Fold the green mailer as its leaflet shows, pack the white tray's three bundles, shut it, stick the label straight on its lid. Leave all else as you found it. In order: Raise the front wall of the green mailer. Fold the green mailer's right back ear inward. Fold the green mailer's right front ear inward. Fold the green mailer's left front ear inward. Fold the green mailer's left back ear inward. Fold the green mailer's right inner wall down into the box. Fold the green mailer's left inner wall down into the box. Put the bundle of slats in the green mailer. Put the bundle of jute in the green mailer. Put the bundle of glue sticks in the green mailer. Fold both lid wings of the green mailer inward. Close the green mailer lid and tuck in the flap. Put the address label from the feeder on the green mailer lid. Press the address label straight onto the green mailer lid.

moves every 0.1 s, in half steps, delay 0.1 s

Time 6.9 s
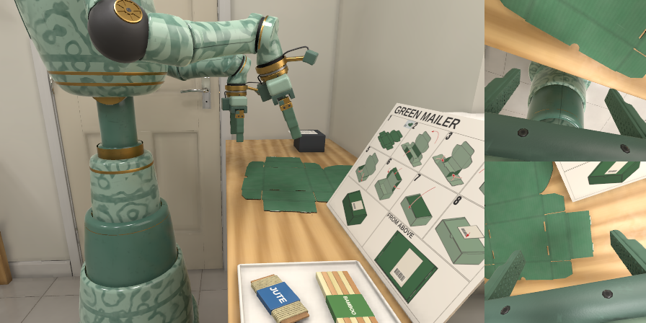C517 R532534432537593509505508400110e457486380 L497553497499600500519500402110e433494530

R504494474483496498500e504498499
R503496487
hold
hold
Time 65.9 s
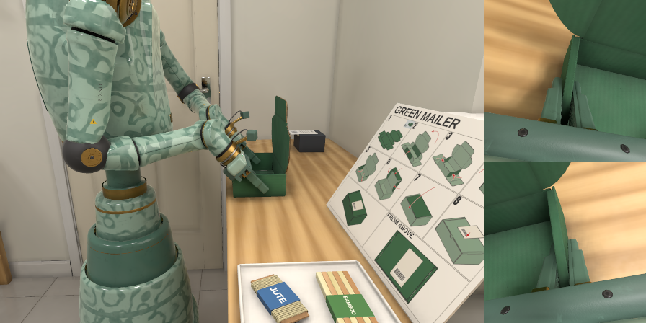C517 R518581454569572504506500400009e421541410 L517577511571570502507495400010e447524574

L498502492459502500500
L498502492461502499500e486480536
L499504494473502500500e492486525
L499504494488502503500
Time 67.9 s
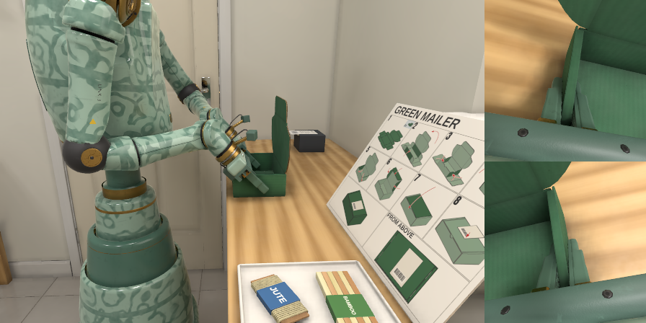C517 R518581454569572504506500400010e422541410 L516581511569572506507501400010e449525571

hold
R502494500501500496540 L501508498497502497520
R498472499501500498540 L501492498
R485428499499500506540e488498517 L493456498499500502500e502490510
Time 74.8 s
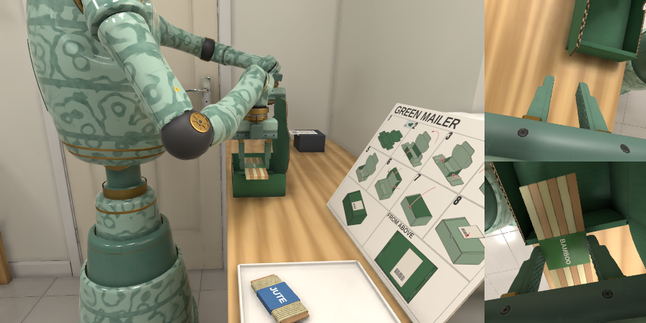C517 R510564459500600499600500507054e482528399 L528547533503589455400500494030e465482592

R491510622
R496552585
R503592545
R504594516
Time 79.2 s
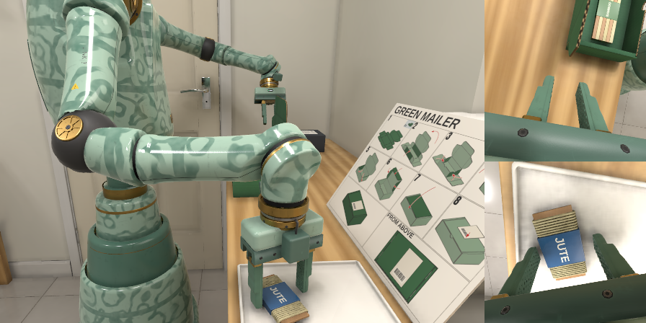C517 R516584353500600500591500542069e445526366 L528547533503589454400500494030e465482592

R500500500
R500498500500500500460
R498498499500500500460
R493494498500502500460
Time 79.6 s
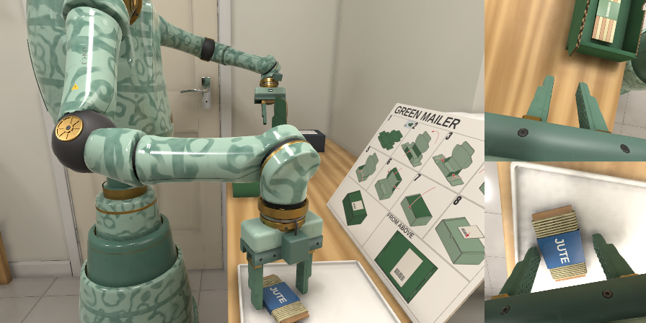C517 R516584353500600500591500542050e445526366 L528547533503589454400500494030e465482592

R495462497500502500490
R498432499500500500490
R500444500500498500490
hold
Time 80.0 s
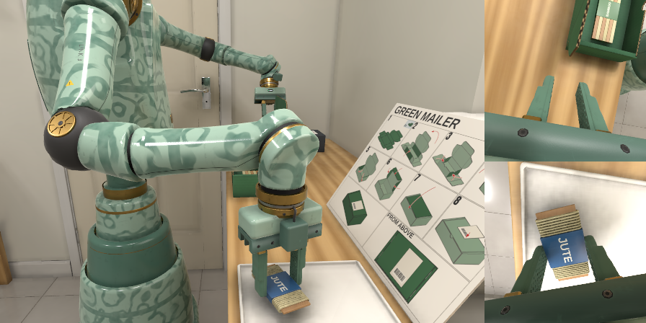C517 R515575352500600500591500542049e443523362 L528547533503589454400500494030e465482592

R500496500
hold
hold
hold
R496488552500508500500e493510512
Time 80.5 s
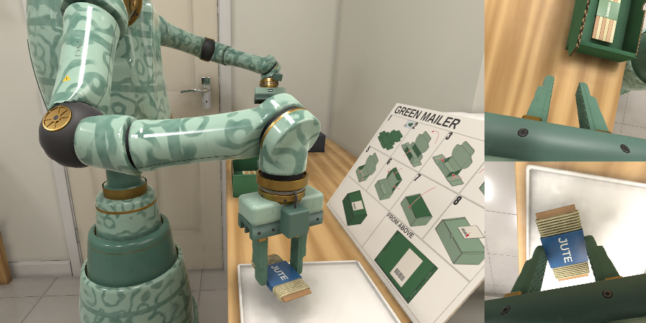C517 R515574352500600500591500542049e444522362 L528547533503589454400500494030e465482592

R493478607500516500500e492514518
R491472630500518500500e499512515
R491474630502518501500e511508510
R491476630502518501500e521508511
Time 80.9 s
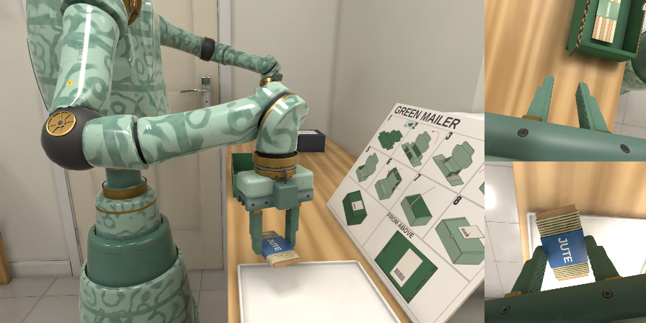C517 R514569376501600499595500530049e443525365 L528548533503589454400500494030e465482592

R491478630502518501500e532508515
R491482632502518501500e540510521
R489488632502520501500e546512530
R489490632502520500500e553514538
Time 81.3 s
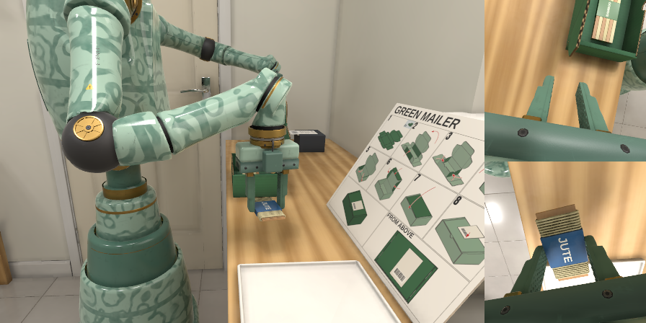C517 R513566400500600499598500519049e452527369 L528547533503589454400500494030e465482592

R491490632502518500500e566504533
R491492632502514501500e572502542
R491494630502510501500e576498549
R488496633e572502565
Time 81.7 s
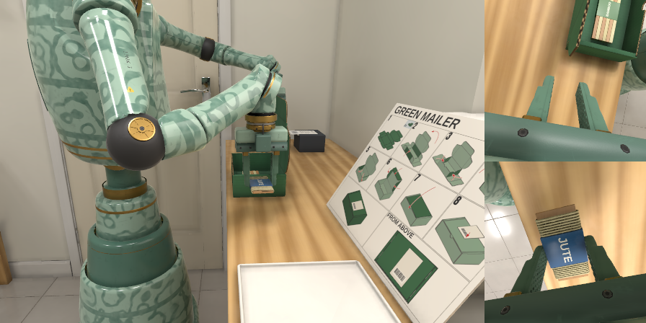C517 R512564428500600499600500507049e466528378 L528547533503589455400500494030e465482592

R489498632e572498573
R489500632
R489498630
R488498633e550494603
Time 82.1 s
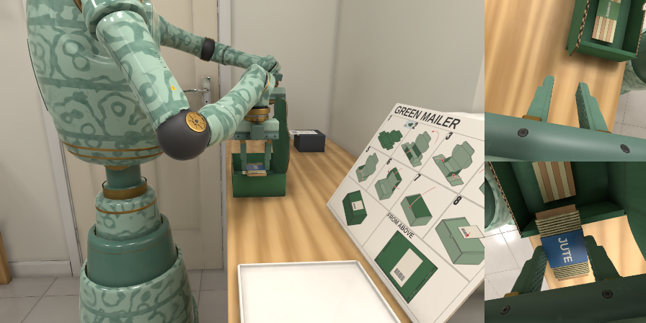C517 R510564456500600499600500506049e480528396 L528547533503589455400500494030e465482592

R490504628
R497540597
R503574563
R503582530
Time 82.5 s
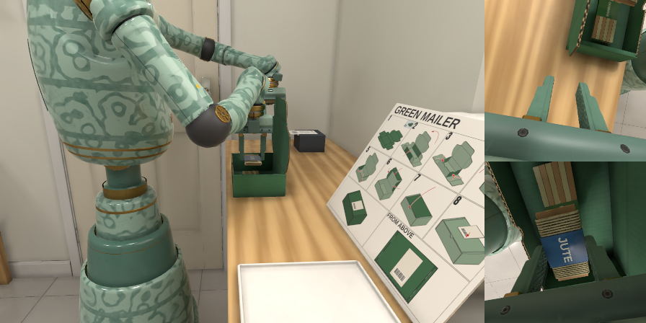C517 R509570479499600499600501506049e482529414 L528548533503589454400500494030e465482592

R502566510
R502538500
R500514498
hold
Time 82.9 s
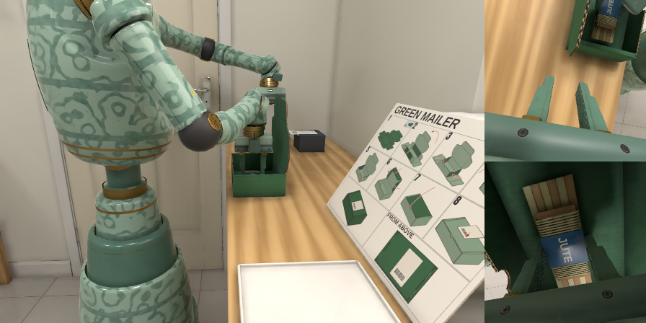C517 R510581481500600500600500506049e479531416 L528547533503589454400500494030e465482592

hold
R498474499500500500522
R499444494
R499420471
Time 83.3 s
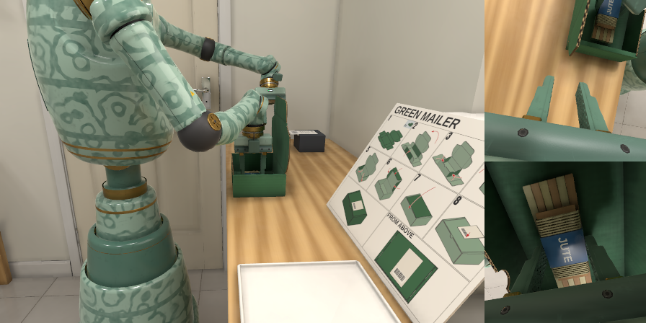C517 R509578481501600500600499507071e480531415 L528547533503589454400500494030e465482592

R496416443500500502500
R500440407505500503500e505486410
R506472381511500501500e475494383
R507494369515500502500e449496370
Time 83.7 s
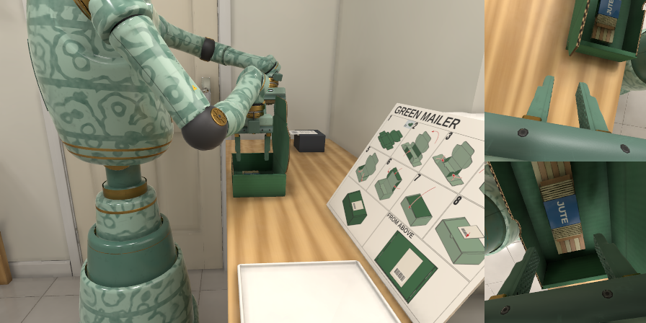C517 R509564467500600503600499506071e480528397 L528547533503589454400500494030e465482592

R508500366515502502500e438490373
R510502366515508502500e431480381
R512502365513516503500e429470390
R514502365512538507500e434460401
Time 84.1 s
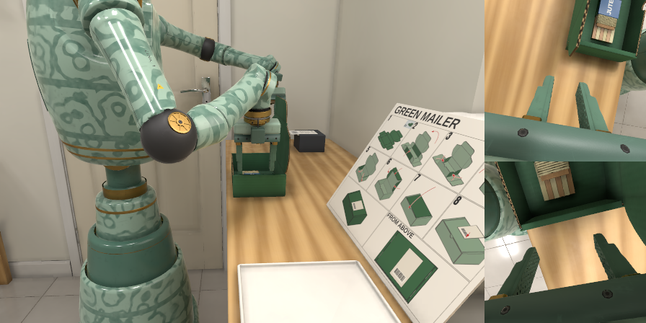C517 R511564435499599516600501500071e466524372 L528547533503589454400500494030e465482592

R516500364510562514500e440452414
R518498366508574517500e447448427
R518496366504578517500e454448437
R518496366502580518500e462450448
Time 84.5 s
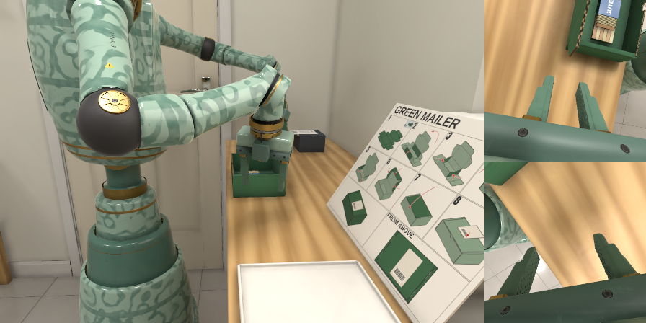C517 R514564410499597523590511459071e453514356 L528547533503589454400500494030e465482592

R518496366500580518500e471452456
R518498366497580519500e481454464
R518498364495580520500e489458472
R518498364492580518500e497462478
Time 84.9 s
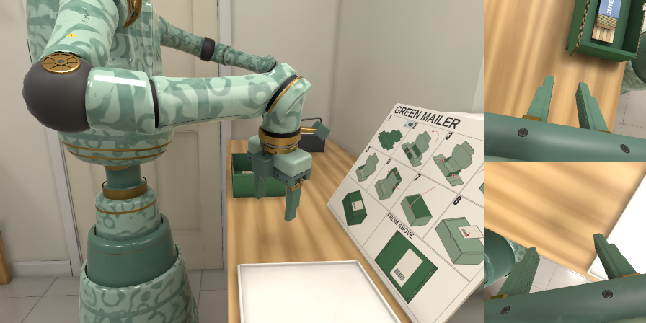C517 R518563381499597524549521416071e449504348 L528547533503589454400500493030e465482592

R518498364489578515500e502466483
R518502364487560507500e503476489
R517504362485538498500e503490495
R517510360481520490500e504502501
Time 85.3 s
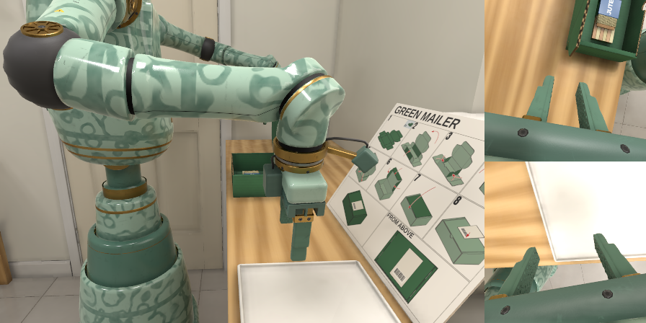C517 R521563352501598517501517402071e449499345 L528547533503589454400500494030e465482592

R517512360480506486500e509508504
R516512358478500485500e516508506
R517512368478500485500
R508508418
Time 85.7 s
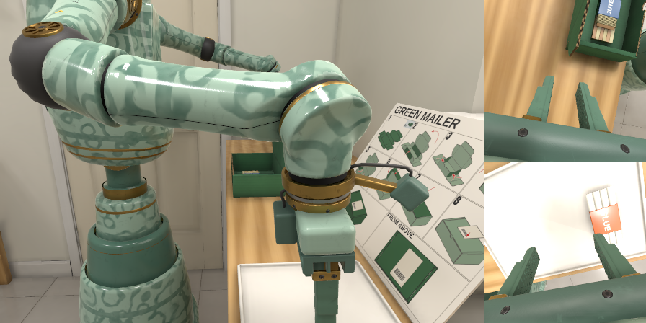C517 R524565322511599504496505400071e453500346 L528547533503589454400500493030e465482592

hold
R499502496496498499500
hold
hold
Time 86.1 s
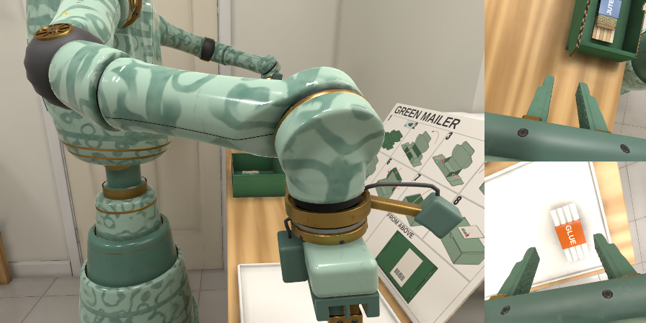C517 R525566315514599500496500400071e453500347 L528547533503589454400500494030e465482592

R499546494499490496500
R495588489498482492500
R498590492499486494500
R500566498
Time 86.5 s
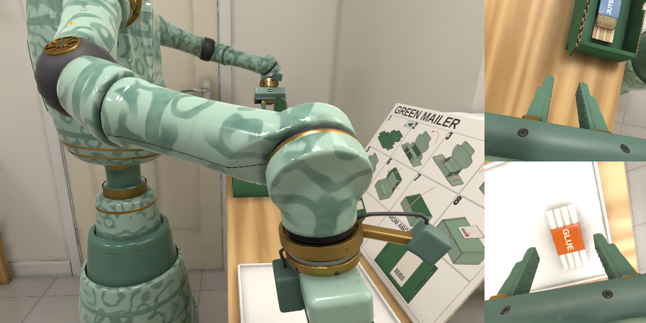C517 R524578313517599501504500400071e457506351 L528547533503589454400500494030e465482592

R500534500
hold
R500500500
hold
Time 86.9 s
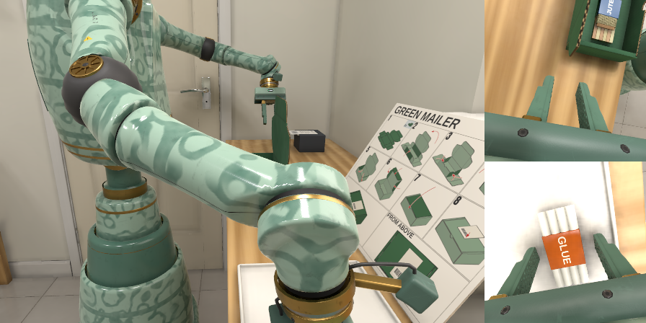C517 R525584313517598501505500400071e459508353 L528547533503589454400500494030e465482592

R500500502500500500460
R500500500500500500460
R498500500500500500460
R498498500500500500490
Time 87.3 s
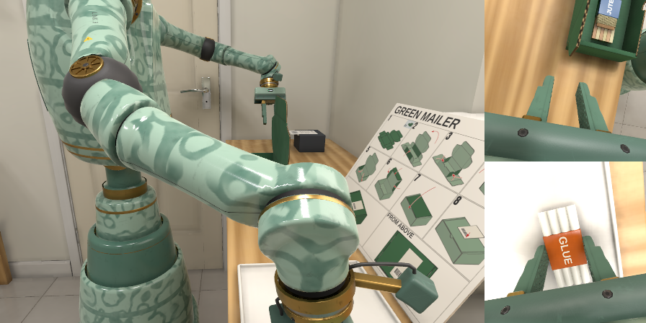C517 R525584313518598501505500400045e459508353 L528547533503589454400500494030e465482592

R500492500500500500490
R500460500500500500490
R499432502
R499444502
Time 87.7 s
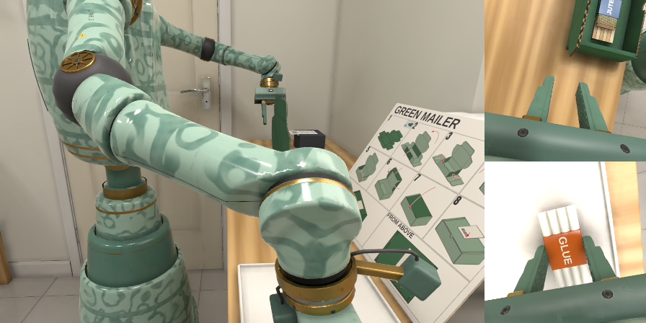C517 R525577313518598500505499400045e455505350 L528547533503589454400500494030e465482592

hold
hold
R500500500
R498496509500496500500
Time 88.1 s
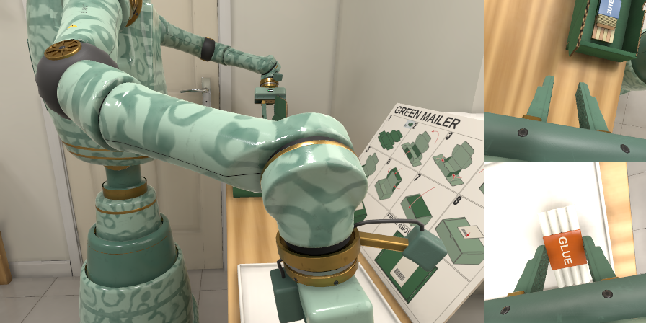C517 R525574314517598501505500400045e454504349 L528547533503589454400500494030e465482592

R493486555498474507500
R487476606495452514500
R483472632494442516500
R482472636496440517500
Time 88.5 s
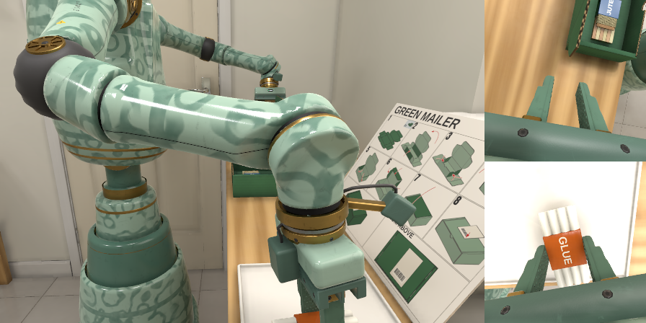C517 R523570332510599500533497406045e448502347 L528547533503589454400500494030e465482592

R482474636496440517500e502486493
R482476634496440516500e512490497
R482482634498444509500e515496501
R480490637501446504500e516508508
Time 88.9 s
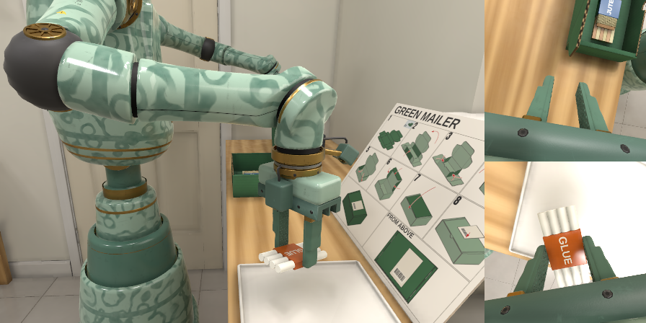C517 R520565360501600499569499428045e450500346 L528547533503589454400500494030e465482592

R478494637502448501500e520522516
R480494637502448501500e527532524
R481496639502450501500e535540533
R481494639500450500500e542546543
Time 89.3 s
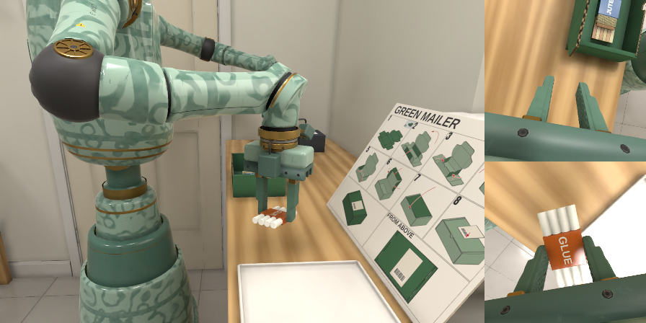C517 R516564389500600499591500458045e455506351 L528547533503589455400500494030e465482592

R480496637500448500500e546550553
R480494637502448500500e551552564
R482496636502452501500e553550571
R482496636502458501500e553548582
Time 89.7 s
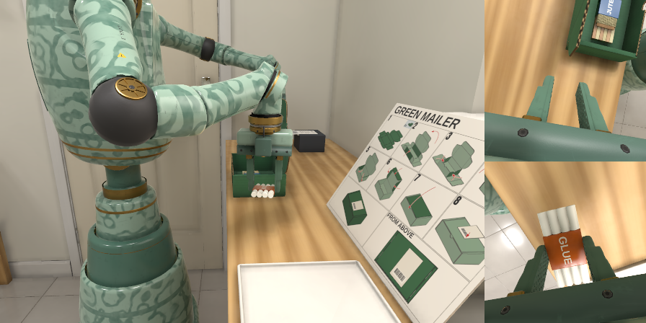C517 R513564417500600500600500494045e466517363 L528547533503589455400500494030e465482592

R485498638506474501500e548546587
R487500639512490499500e537544592
R489502639515498501500e530540596
R489502639515500501500e523534599
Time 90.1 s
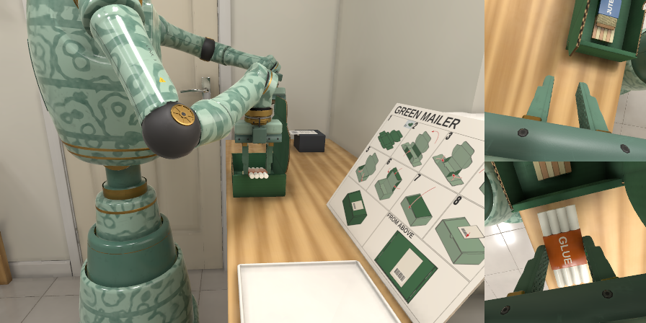C517 R511564447499600506600500507045e475526383 L528547533503589455400500494030e465482592

R489504639515502501500e515530603
R490508634515502501500e507528603
R495530614513502501500
R501556588510500500500
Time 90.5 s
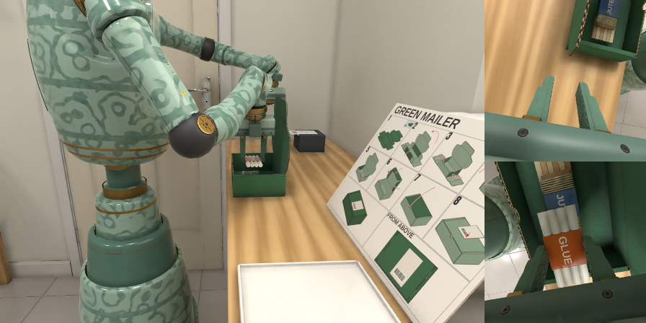C517 R509567475498599514600501507045e478531405 L528548533503589454400500494030e465482592

R502570549
R500568516
R500542498
hold
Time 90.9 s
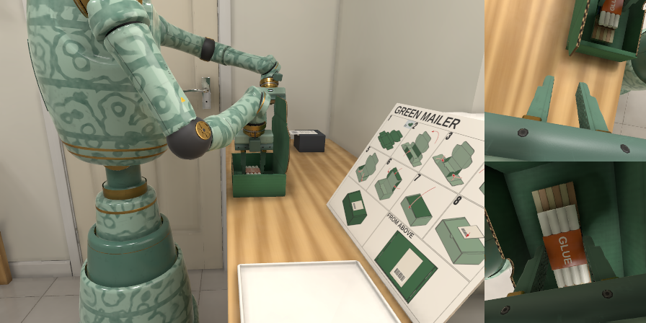C517 R509579482499598517600500507045e474534410 L528547533503589454400500494030e465482592

R501506494
hold
R501502496500502500515
R501480496
R500452492
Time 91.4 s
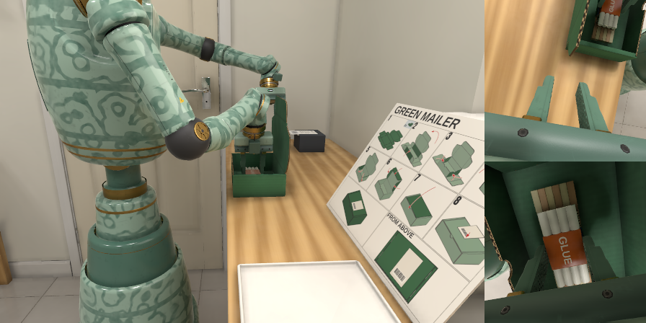C517 R509578482499599517600500507060e474534410 L528547533503589454400500494030e465482592

R500426465
R497418431
R504428400502500501500e509478411
R512446384507500504500e493474395
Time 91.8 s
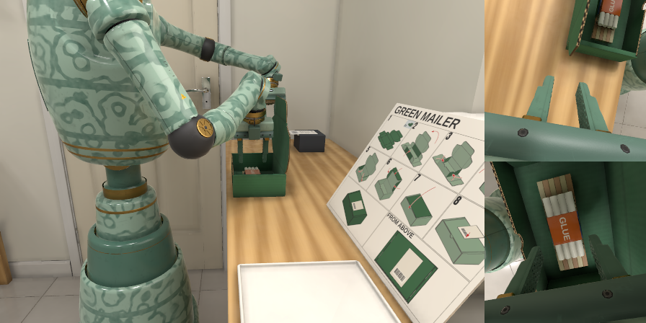C517 R509563472500598518600499506060e477530398 L528547533503589454400500494030e465482592

R519458376511500503500e478472386
R525464374515500502500e466468389
R538466386517500502500e467468407
R558466401521500503500e480470435
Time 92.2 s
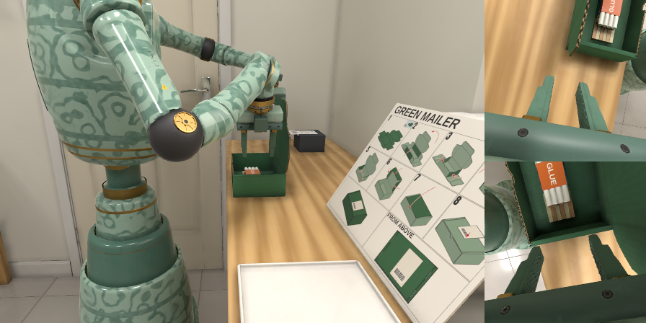C517 R514554447499596527600500506060e471524376 L528547533503589454400500494030e465482592

R588470431525500502500e506480474
R605476458527500502500e529488507
R574484482519500502500e527494516
R527492493
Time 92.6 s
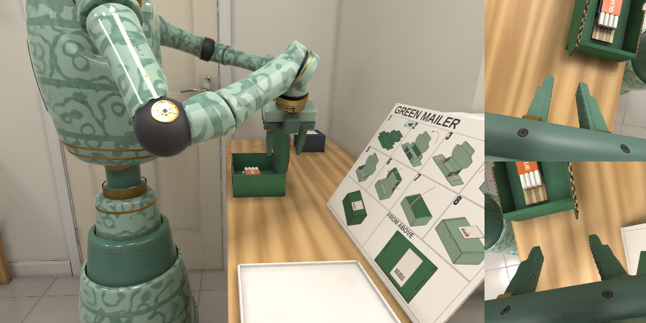C517 R532549434497589544600500507060e474521375 L528547533503589454400500493030e465482592

R502498500500502498500
hold
R500500500
R501502504500500500471 L501500494
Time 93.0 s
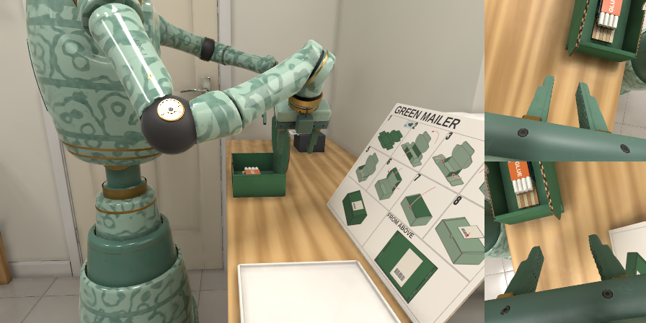C517 R533548433497589545600500506060e474521375 L528547533503589454400500494030e465482592

R497506528499502502500 L504506468500500502500
R495512553499504502500 L506514441501498504500
R494516559500504502500 L506516435
R493516553500506500500e501522539 L505514443500496500500
